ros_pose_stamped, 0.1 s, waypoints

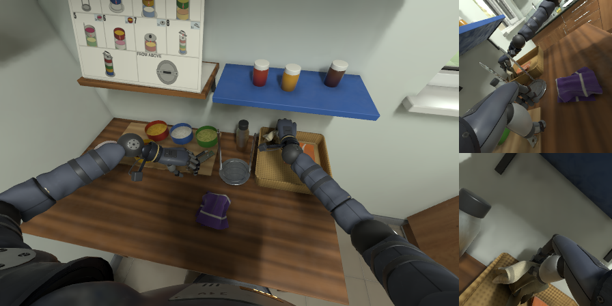R 733 -125 119, 63 4 -78, 77 5 63, 0, tips 15 36 125, 20 50 125, 4 51 126, -13 48 122, -28 49 109. L 458 218 113, 6 -17 -98, -29 94 -18, 40, tips 15 -20 125, 21 -75 125, 4 -75 125, -13 -75 122, -28 -77 109. Base. Head 8 52. Camera 125 11 697, 61 9 -79, 14 -99 0
right_pose: {position: {x: 0.7326, y: -0.1250, z: 0.1194}, orientation: {x: 0.646, y: 0.686, z: 0.244, w: 0.229}}
right_gripper: {position: 0.0000}
right_thumb: {thumb_x: 0.0150, thumb_y: 0.0358, thumb_z: 0.1247}
right_index: {index_x: 0.0203, index_y: 0.0499, index_z: 0.1254}
right_middle: {middle_x: 0.0039, middle_y: 0.0512, middle_z: 0.1259}
right_ring: {ring_x: -0.0128, ring_y: 0.0475, ring_z: 0.1222}
right_little: {little_x: -0.0280, little_y: 0.0486, little_z: 0.1094}
left_pose: {position: {x: 0.4578, y: 0.2185, z: 0.1126}, orientation: {x: -0.149, y: 0.985, z: -0.089, w: 0.015}}
left_gripper: {position: 0.0400}
left_thumb: {thumb_x: 0.0146, thumb_y: -0.0196, thumb_z: 0.1246}
left_index: {index_x: 0.0214, index_y: -0.0746, index_z: 0.1252}
left_middle: {middle_x: 0.0042, middle_y: -0.0748, middle_z: 0.1249}
left_ring: {ring_x: -0.0128, ring_y: -0.0750, ring_z: 0.1218}
left_little: {little_x: -0.0280, little_y: -0.0770, little_z: 0.1089}
base: {forward: 0.0000, left: 0.0000, turn_left: 0.000}
head: {pan: 0.140, tilt: 0.908}

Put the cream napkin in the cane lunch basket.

right_pose: {position: {x: 0.7032, y: -0.1251, z: 0.0940}, orientation: {x: 0.653, y: 0.693, z: 0.224, w: 0.207}}
right_thumb: {thumb_x: 0.0166, thumb_y: 0.0519, thumb_z: 0.1194}
right_index: {index_x: 0.0197, index_y: 0.0395, index_z: 0.1217}
right_middle: {middle_x: 0.0043, middle_y: 0.0459, middle_z: 0.1233}
right_ring: {ring_x: -0.0127, ring_y: 0.0472, ring_z: 0.1220}
right_little: {little_x: -0.0279, little_y: 0.0485, little_z: 0.1094}
left_pose: {position: {x: 0.4581, y: 0.2179, z: 0.1124}, orientation: {x: -0.149, y: 0.985, z: -0.088, w: 0.015}}
left_gripper: {position: 0.0394}
left_thumb: {thumb_x: 0.0147, thumb_y: -0.0199, thumb_z: 0.1246}
left_index: {index_x: 0.0213, index_y: -0.0746, index_z: 0.1252}
left_middle: {middle_x: 0.0043, middle_y: -0.0749, middle_z: 0.1249}
left_ring: {ring_x: -0.0127, ring_y: -0.0751, ring_z: 0.1218}
left_little: {little_x: -0.0279, little_y: -0.0772, little_z: 0.1089}
head: {pan: 0.142, tilt: 0.908}
